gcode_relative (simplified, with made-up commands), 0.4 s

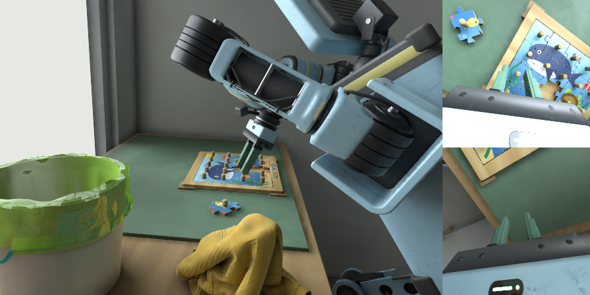R 560 -237 100, 0 -1 -100, 94 33 0, 33. L 422 109 67, 27 30 -92, 75 -66 1, 33. Base. Camera -9 836 348, 55 -79 -26, -81 -58 4

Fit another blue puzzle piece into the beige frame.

T2 G91 G1 X-23.7 Y75.3 Z1.9 A-0.2 B-0.1 C26.3 S33.1
